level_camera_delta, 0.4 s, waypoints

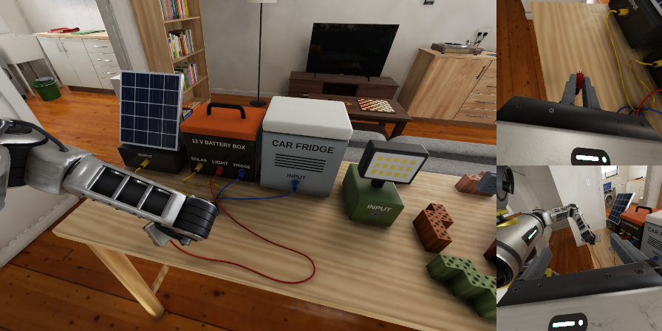R 220 134 87, -94 7 35, 35 5 94, 110. L -214 424 316, -60 64 47, 62 0 79, 13. Base. Camera 488, 0 62 78, 100 0 0

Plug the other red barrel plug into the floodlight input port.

R500500500 L646474518500554500487 B500500500
